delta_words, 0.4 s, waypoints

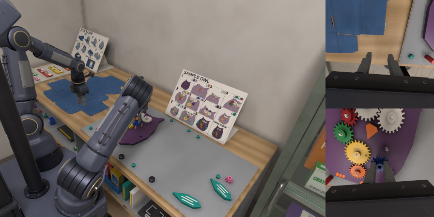R -92 712 958, 0 100 0, 99 0 -17, 18. L -416 687 1071, 0 100 0, 74 0 -67, 38. Base. Camera 799, 4 55 84, 100 -7 0

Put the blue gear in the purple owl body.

R left 5 down 9 away 8 tipaway 0 close 18 L right 0 tipaway 0 open 1 B500500500
